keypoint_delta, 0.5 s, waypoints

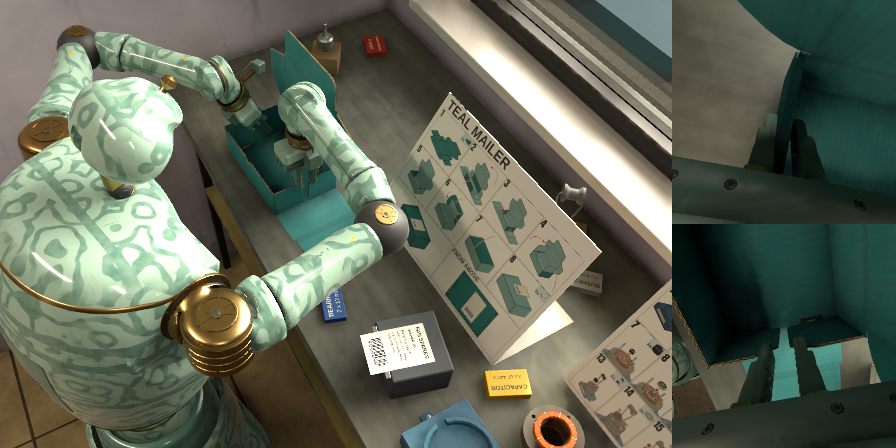R -61 1038 903, 0 100 1, 85 0 53, 21. L -163 1077 1102, 40 88 25, 52 1 -85, 16. Base. Camera 1116, 0 80 60, 100 0 0

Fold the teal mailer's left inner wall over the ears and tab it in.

R501515502496500493504501498 L501498503495500507502500494 B500500500
